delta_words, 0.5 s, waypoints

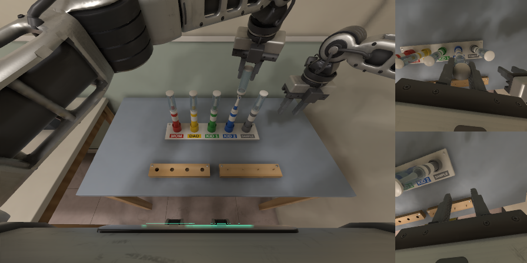R 319 335 328, 0 100 0, 100 0 -8, 40. L 155 235 390, 7 98 21, 96 0 -30, 28. Base. Head 0 54. Camera 537, 0 81 58, 100 0 0

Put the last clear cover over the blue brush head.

R right 0 L left 1 down 73 away 2 close 5 B500500500
